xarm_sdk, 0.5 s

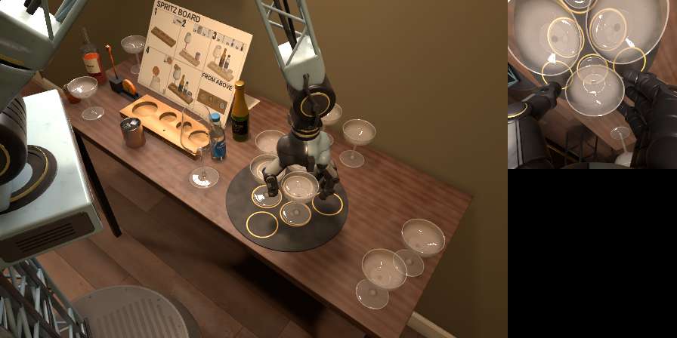R 606 -83 117, 2 1 -100, 95 -31 1, 104, tips 0 -62 176, 30 54 179, 0 65 179, -30 53 179. Base. Camera 223 -586 832, 32 61 -72, 89 -46 0
arm.set_servo_cartesian([606.1, -82.8, 117.2, 179.3, -1.0, 72.0])
arm.set_gripper_position(581)
arm.move_thumb(0.0, -62.5, 176.5)
arm.move_index(30.3, 54.5, 178.8)
arm.move_middle(0.0, 64.9, 178.6)
arm.move_ring(-30.3, 53.3, 178.6)
base.move(0.0, 0.0, 0.0)

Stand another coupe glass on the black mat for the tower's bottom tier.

arm.set_servo_cartesian([606.2, -82.7, 123.2, 179.3, -1.0, 72.0])
arm.set_gripper_position(622)
arm.move_thumb(0.0, -67.8, 176.8)
arm.move_index(30.3, 55.8, 178.3)
arm.move_middle(0.0, 65.6, 178.6)
arm.move_ring(-30.3, 56.3, 177.9)
